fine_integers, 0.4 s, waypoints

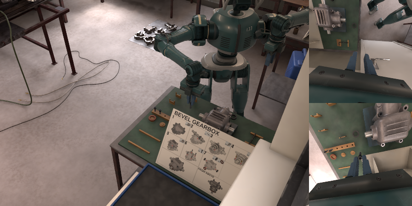R 541 -295 1088, -1 0 -100, 59 81 0, 12. L 448 81 1260, 0 -1 -100, -70 71 -1, 22. Base. Camera 1663 -472 2157, -72 0 -69, 1 100 -1
54057,-29511,108818,-9670,-29801,20,1203,44828,8103,125966,-11876,29078,-119,2186,0,0,0

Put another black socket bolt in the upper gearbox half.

63586,-17058,107559,-9675,-29859,-27,4,44829,8110,125959,-11877,29084,-134,2186,-6,-2,1
